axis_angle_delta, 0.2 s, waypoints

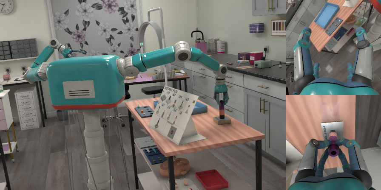R 201 -798 127, 1 -1 -100, -52 -86 1, 20, tips 0 -17 122, 17 0 122, 0 17 122, -17 0 121. L 389 223 433, 9 -76 -64, -96 -23 14, 126, tips 0 73 123, 73 0 123, 0 -73 123, -73 0 123. Base. Camera -1762 -783 658, 95 24 -22, 22 -97 -9

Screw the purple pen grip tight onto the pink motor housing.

right position: 0.1 0.0 -0.4; rotation: 0.02 -0.01 -1.00 27.2; gripper: 0.6; thumb: 0.0 2.8 -2.0; index: -3.9 0.0 -3.4; middle: 0.0 -3.9 -3.5; ring: 3.8 0.0 -3.3
left position: 0.0 -0.1 0.0
base: 0.0 0.0 0.0
